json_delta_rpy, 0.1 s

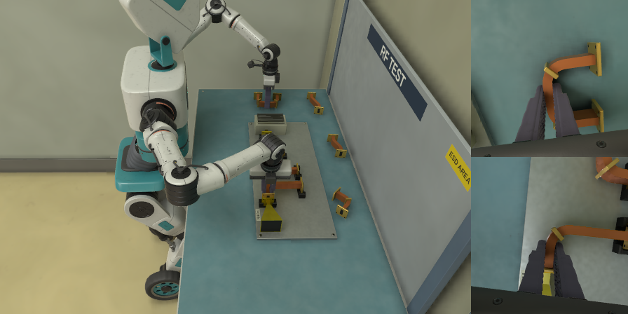R 396 -346 45, 5 19 -98, 99 -14 2, 13. L 504 222 20, 0 0 -100, 19 98 0, 12. Base. Camera 159 -1224 1019, 10 74 -67, 99 -13 1

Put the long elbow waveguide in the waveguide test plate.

{"right": {"position": {"x": -0.3, "y": 0.4, "z": -4.8}, "rotation": {"roll": 0.2, "pitch": 0.3, "yaw": -0.2}, "grip": 0.00}, "left": {"grip": 0.00}, "base": {"forward": -0.2, "left": -0.1, "turn_left": 0.0}}
